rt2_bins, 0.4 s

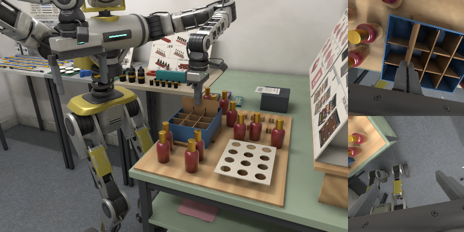R 317 -249 270, 0 0 -100, 0 -100 0, 110. L 360 153 115, -1 0 -100, 38 -93 0, 2. Base. Camera 960 -537 478, -66 62 -42, 69 72 -3

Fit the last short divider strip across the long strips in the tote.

0 128 128 128 128 128 128 0 128 128 98 128 128 128 255 128 128 128
